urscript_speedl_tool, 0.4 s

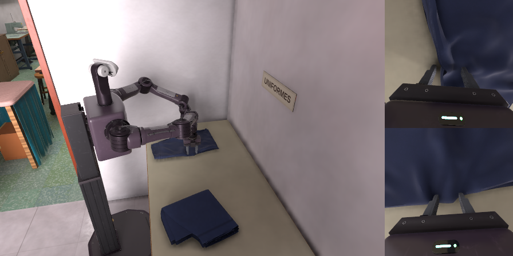R -16 1010 1359, -1 100 7, 98 0 18, 49. L -64 1012 1581, 1 100 -8, 18 -8 -98, 62. Base. Camera 1033, -1 52 86, 100 1 0

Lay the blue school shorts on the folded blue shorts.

speedl(in_tool([-0.001, 0.000, 0.006, -0.01, 0.01, 0.00]), a=5) # right
rq_move(141) # right
speedl(in_tool([0.001, -0.001, 0.007, 0.00, 0.00, 0.00]), a=5) # left
rq_move(111) # left
set_base([0.000, 0.000, 0.000])
